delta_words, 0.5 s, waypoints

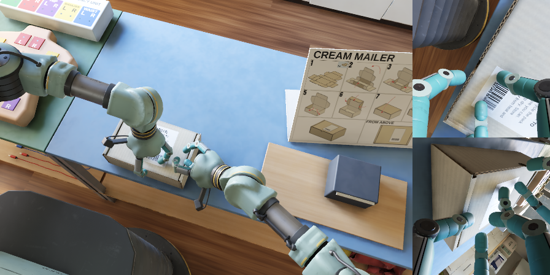R -53 820 298, -60 61 51, -47 -79 39, 23, tips 0 -18 146, 17 10 146, -17 10 146. L -151 831 291, -6 98 -18, -64 9 76, 45, tips 0 30 146, 27 -16 147, -26 -16 146. Base. Camera 921, 1 92 40, 100 -1 0

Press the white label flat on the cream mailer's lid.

R up 3 near 1 tipaway 0 open 10t500484505i500500500m500501500 L left 4 up 8 near 5 tipnear 1 tipleft 1 open 1t500501501i500500500m499499500 B500500500
